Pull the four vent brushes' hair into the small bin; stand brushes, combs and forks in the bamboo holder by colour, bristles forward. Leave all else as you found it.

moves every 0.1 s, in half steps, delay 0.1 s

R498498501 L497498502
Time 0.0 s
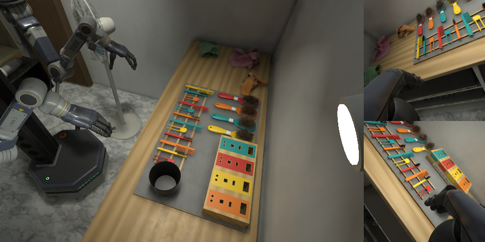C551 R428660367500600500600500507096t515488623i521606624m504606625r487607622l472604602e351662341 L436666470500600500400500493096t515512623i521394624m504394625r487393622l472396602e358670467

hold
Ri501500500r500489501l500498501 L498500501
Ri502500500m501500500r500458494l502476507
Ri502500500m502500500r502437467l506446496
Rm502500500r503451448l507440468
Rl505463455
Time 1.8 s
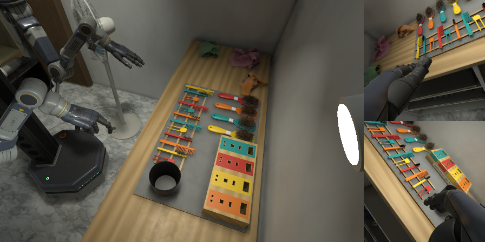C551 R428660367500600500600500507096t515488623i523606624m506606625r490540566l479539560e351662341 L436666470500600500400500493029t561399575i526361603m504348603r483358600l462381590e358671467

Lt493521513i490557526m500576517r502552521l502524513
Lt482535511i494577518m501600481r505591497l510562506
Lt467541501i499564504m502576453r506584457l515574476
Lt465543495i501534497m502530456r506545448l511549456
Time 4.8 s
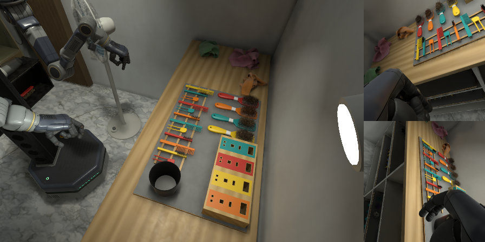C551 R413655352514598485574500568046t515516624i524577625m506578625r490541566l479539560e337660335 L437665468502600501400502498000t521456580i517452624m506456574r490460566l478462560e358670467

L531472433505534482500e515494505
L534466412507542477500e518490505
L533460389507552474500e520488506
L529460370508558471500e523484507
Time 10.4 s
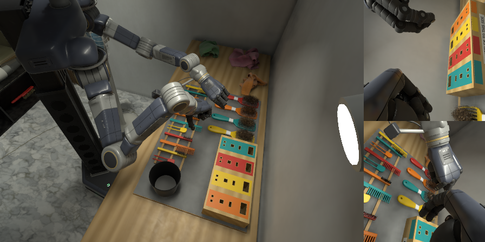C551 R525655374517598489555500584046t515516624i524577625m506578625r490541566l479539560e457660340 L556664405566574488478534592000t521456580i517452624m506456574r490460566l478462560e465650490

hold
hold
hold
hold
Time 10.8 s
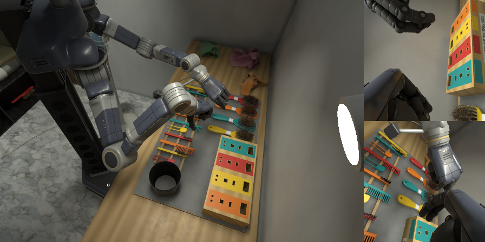C551 R526655375517598489554500584046t515516624i524577625m506578625r490541566l479539560e457660340 L557665405566574488478534592000t521456580i517452624m506456574r490460566l478462560e465650490

hold
R498502501 L498502501
R498512501e503514501 L498512501e501512497
R497528502e502530499 L496528500e502530499
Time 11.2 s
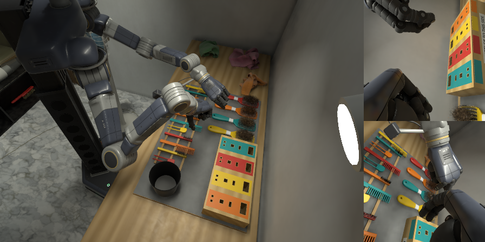C551 R526655374517598489554500584046t515516624i524577625m506578625r490541566l479539560e457661340 L557665405566574488478534592000t521456580i517452624m506456574r490460566l478462560e465651490

R497542502e500542500 L497542502e499542498
R498548501e498546504 L498546501e499544498
R498546501e498546504 L497546502e499542498
R498540501e501540502 L497540502e499538498
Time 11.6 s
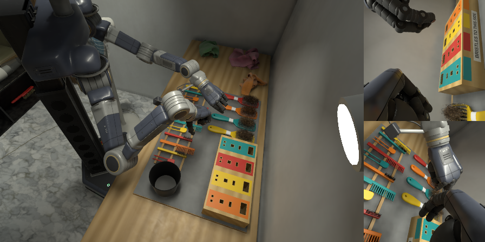C551 R526666375517598489555500584046t515516624i524577625m506578625r490541566l479539560e456671340 L557675405566574488478534592000t521456580i517452624m506456574r490460566l478462560e465661490

R497526502e505532497 L497526502e503532498
R497510502e507516496 L496510500e504520500
hold
hold
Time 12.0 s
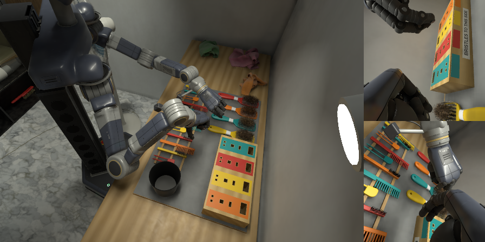C551 R526671375517598489554500584046t515516624i524577625m506578625r490541566l479539560e457676340 L556680405566574488478534592000t521456580i517452624m506456574r490460566l478462560e465665490

hold
hold
R550504511497492495500 L512534497
R601508521495484489500 L525564494
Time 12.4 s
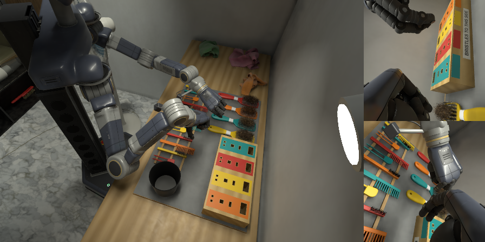C551 R527670375518598489554500584046t515516624i524577625m506578625r490541566l479539560e460675340 L557681405566574488478534592000t521456580i517452624m506456574r490460566l478462560e465665489

R620510525495482489500 L522566498
R620508525492482488500e570460517 L512552500
R619506526494482487500r500499500e569456522 L503540501499502498500
R616506526494482487500e570456531 L496528500
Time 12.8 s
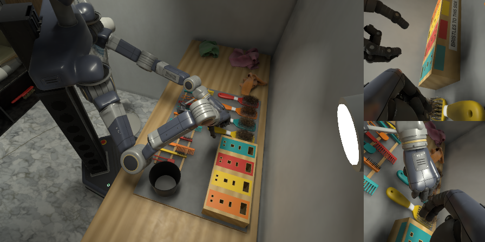C551 R555673380527596488542500591046t515516624i524577625m506578625r490541566l479539560e475666344 L561695404566574488479534592000t521456580i517452624m506456574r490460566l478462560e464667484

R608516531494484487500 L497514502
R595526537495486489500 L497504502
R572536542497492492500
R552542548
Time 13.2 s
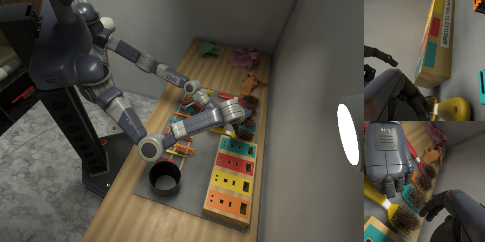C551 R578678387534593488531500595046t515516624i524577625m506578625r490540566l479539560e488660354 L562698404566574487479534592000t521456580i517452624m506456574r490460566l478462560e463667484

R540546548
R534544545
R518528529
hold
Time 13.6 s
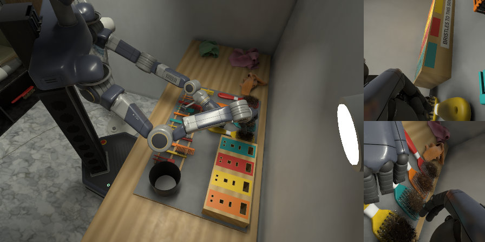C551 R587688397535593488531500595046t515516624i524577625m506578625r490540566l479539560e492661361 L562698404566574487479534592000t521456580i517452624m506456574r490460566l478462560e463667484

hold
hold
hold
hold
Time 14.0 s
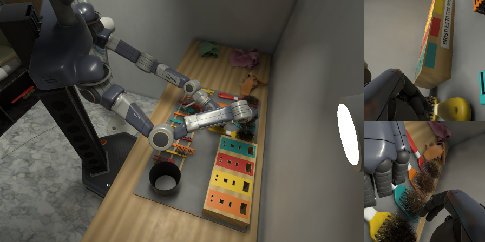C551 R587688397536593488531500595046t515516624i524577625m506578625r490540566l479539560e492661361 L561698404566574487479534592000t521456580i517452624m506456574r490460566l478462560e463667484

R501512502500498500500t500505500i500495500m500495500 L496504500
R503524501 L496510500500498500500
R503526501499498498500i500495500m500495500 L496512500
R503526501t500504500i500496500m500495500 L494512502
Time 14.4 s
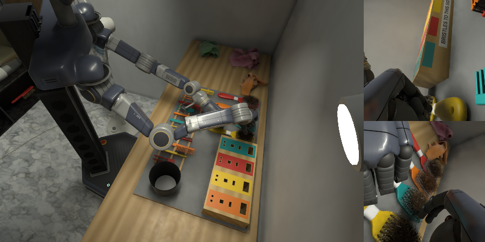C551 R588693397536593489530500595037t515521624i524572625m506573625r490540566l479539560e492662362 L562700404566574488478534591000t521456580i517452624m506456574r490460566l478462560e463668483

R503526501500498500500i500496500m500495500 L494512502500498500500
R503524501t500504500i500496500m500495500 L496512500
R501514502t500504500i500496500m500495500
R498504501t500504500i500496500m500495500 L495502503
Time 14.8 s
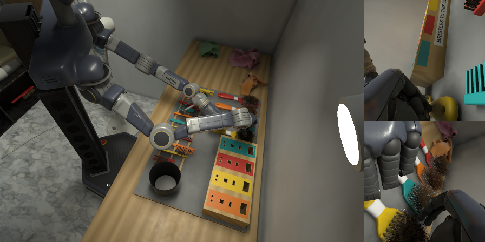C551 R589698397536593489529500596027t515525624i524567625m506566625r490540566l479539560e492663364 L561702404567574488478534591000t521456580i517452624m506456574r490460566l478462560e462668482

Rt500504500i500496500m500495500
Rt500504500i500495500m500495500
Rt500505500i500495500m500495500
Rt500505500i500495500m500495500
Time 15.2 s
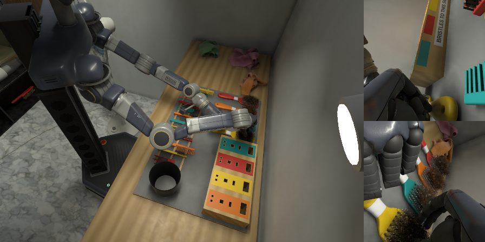C551 R589698397536593489529500596017t515529624i524562625m506560625r490540566l479539560e492663364 L561702404567574488478534591000t521456580i517452625m506456574r490460566l478462560e462669483

Rt500505500i500495500m500495500 Li500501500
Rt500505500i500495500m500495500
Rt500505500i500494500m500495500
Rt500506500i500494500m500494500
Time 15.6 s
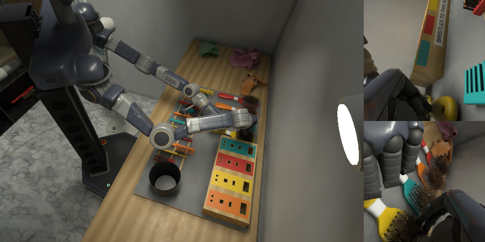C551 R589698397536593489529500596007t515534625i524556626m506554626r490540566l479539560e492663364 L561702404567574488478534591000t521456580i517453624m506456574r490460566l478462560e462669483

Rt500506500i500494500m500494500
Rt501507499i499493499m500494499
Rt501509499i499493498m500494499
Rt501511497i498493498m500495497
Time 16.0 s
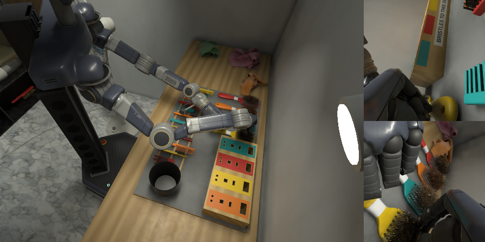C551 R589698397536593489529500596000t515536626i525551626m506551627r490540566l479539560e492663364 L561702404567574488478534591000t521456580i517453624m506456574r490460566l478462560e462669483

Rt503525491i496488495m499488493r500500498l500500498 Li500499500
Rt505536483i494482492m498483489r500500497
R498496501t505539480i494481491m496481488r500500497l500500497
R498490501r500500497 Li500498501
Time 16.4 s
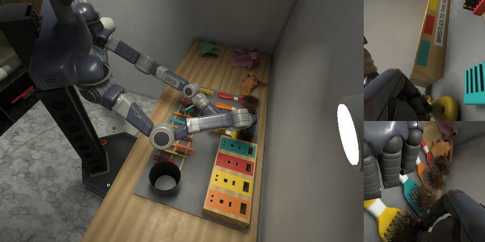C551 R589698397536593489529500596000t514538625i524549625m507550626r490540564l479539557e492663364 L561703404567574488478534591000t521456580i517453624m506456574r490460566l478462560e462669483

R497480502r500500497l501500497e503488493
R497472502r500500497
R497468499r500500497l500501498
R497466499r500500497l500500498
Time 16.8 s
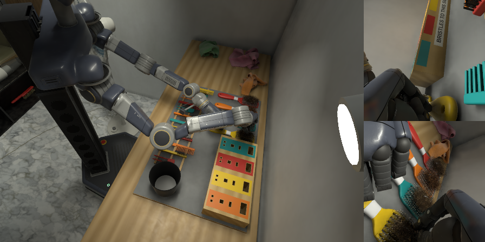C551 R589693397536593489529500596000t514538625i524549625m507550626r491540560l479540554e493661363 L561702404567574488478535591000t521456580i517451625m506456574r490460566l478462560e462669483

R498466501l500500498
R498464501r499501498l500501498
R497466502
R497470502 Li500501500
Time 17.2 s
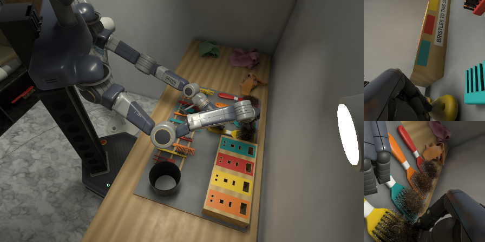C551 R589686397536593489529500596000t514538625i524549625m507550626r490540558l479541552e494658362 L561702404567574488478534591000t521456580i517451625m506456574r490460566l478462560e462669483

R498480501r500501499l500501499
hold
Rr500501499
Rr500502499
hold
R496500500 Li500501499
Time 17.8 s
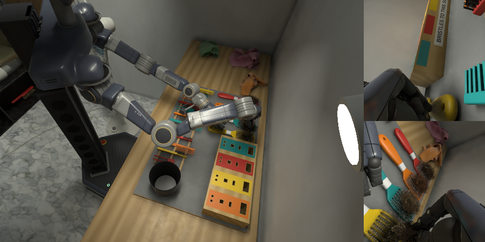C551 R589683397536593489529500596000t514538625i524549625m507550626r490542556l478542551e495657362 L561702404567574488478534591000t521456580i517451625m506456574r490460566l478462560e462669483

Li500502499
Li500501500
R498498501 Li499498501
Li499500500
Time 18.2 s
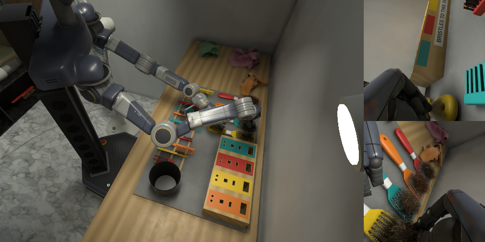C551 R589684397536593489529500596000t514538625i524549625m507550626r490543556l478542551e494657362 L561703404566574488478534591000t521456580i517451625m506456574r490460566l478462560e462669483

Li500503499
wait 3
Li500503499
hold
R486476493500504500500 L495494503
R463438476503510501500 L495482503
R440426458504516502500e469496448 L497468502
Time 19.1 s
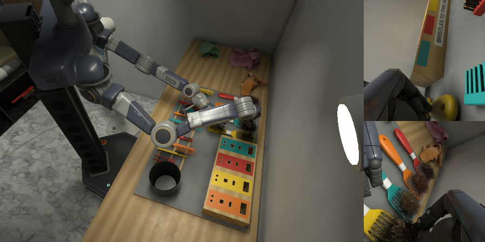C551 R587680395536593488531500595000t514538625i524549625m507550626r490543556l478542551e493657359 L561702404566574489478534591000t521456580i517454624m506456574r490460566l478462560e463669483

R421444446502520503500 L497462502i500499500
R408468442503524505500 L495466508
R405486440504526507500 L500472519500502500500
R404496438504526507500 L505478530
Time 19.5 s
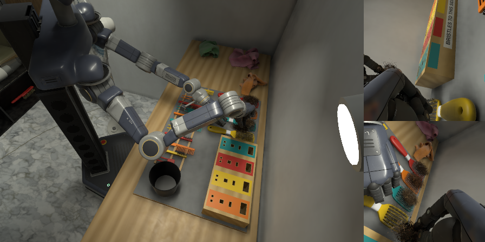C551 R570669383531594485546498589000t514539625i524549625m507550626r490543556l478542551e480662346 L561695405566574488478534591000t521457580i518455623m506456574r490460566l478462560e464667486

R404498438504526507500e429536463 L508488538500504500500t500499500i500498501
R404496438504526507500e429532467 L507496541
R404496438504526507500e429530474 L507498541498504501500
R404498438504526507500e429532481 L508500542500504500500i499498501
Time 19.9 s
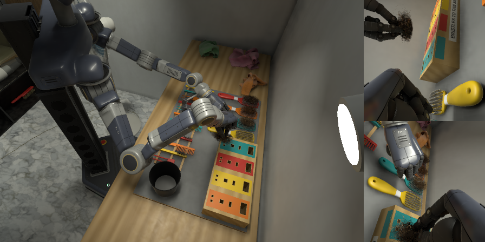C551 R548669369525595483563497578000t514539625i524549625m507550626r490543556l478542551e464670339 L564693413566574487480534592000t521456580i518453624m506456574r490460566l478462560e464667490

R404498438504524507500e429528486 L508500542500504500500
R404498438504524507500e431526489 L509502540
R403498436504526507500e432524494 L506508536500502500500i500499500
R403498436504526507500e434520497 L503516527
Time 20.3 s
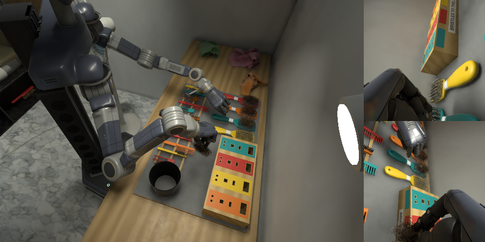C551 R527668355518597482577497564000t514539625i524549625m507550626r490543556l478542551e448676337 L566694422565574485482534592000t521456580i517453624m506456574r490460566l478462560e464668494

R404496438503526505500e436518500 L501522513500502500500
R404498438503526505500m497481488e438516504 L499520506
R405500437504526507500e440514507 Li500498501
R419518447506522506500e452524521 L497500499
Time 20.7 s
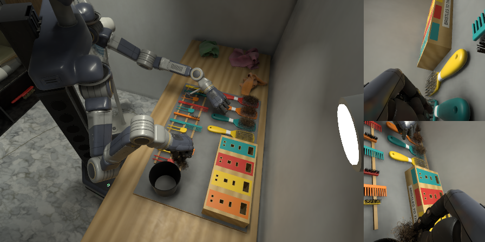C551 R506668340511598482588499547000t514539625i524549625m507550626r490543556l478542551e434680338 L567698425565574484483534592000t521456580i518454624m506456574r490460566l478462560e463669493

R444544464503514505500e476544544
R469562482e495554560
R490568495499502503500e501552565
R497554499e501538549 L497500502
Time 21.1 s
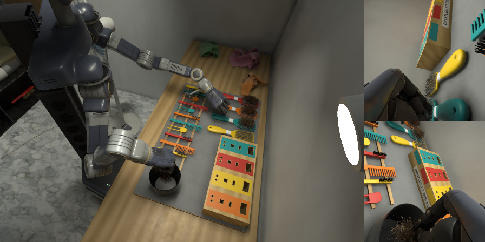C551 R495679334507598484592500538000t514539625i524549625m507550626r490543556l478542551e430691350 L567698424565574484483534593000t521456580i518452625m506456574r490460566l478462560e463669493

R498524501
hold
hold
hold
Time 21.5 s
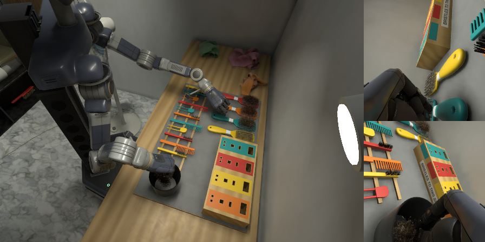C551 R495684333506598483592501538000t514539625i524549625m507550626r490543556l478542551e430693353 L567698424565574484483534592000t521456580i518452625m506456574r490460566l478462560e463669493

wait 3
R498498501
hold
hold
R498484501t505537481i494483492e511498495
R499468503t503524488i497493496m499492493r500499502l500499501e525492487
R502450506499500498500t501499498i501514502m500512499r500499503l501499503
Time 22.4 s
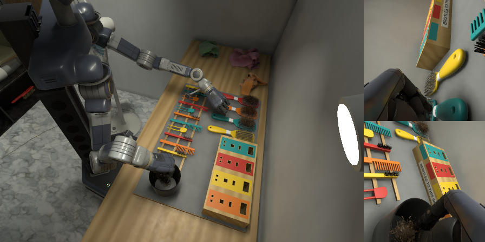C551 R496681334506598483592500538000t515539625i524549625m507551626r490542556l478541551e433692351 L567698424565574484483534593000t521456580i518452625m506456574r490460566l478462560e463669493

R511436514499496498500t500479500i502526501m500524500r500498508l501498507
R540450536498488497500t500474501i500522500m499522500r500499505l500499504e532468461
R568476558496480493500t500478500i498517498m499517500e535478477
R584492572493476493500t500492500i498507499m500507500r500500502l500500502e541488493
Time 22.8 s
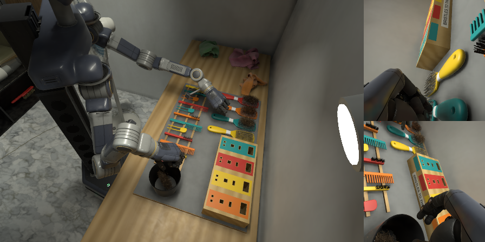C551 R505671341511598482589499546043t515517625i524575626m506575625r490541563l478540556e440685343 L567699424565574484483534592000t521456580i518452625m506456574r490460566l478462560e463669493

R588500574493474493500t500499500i499502499l501499503e548490500
R586504575495474492500r500500502
R586504575494474490500r500500502l500500501
R587502573494474490500
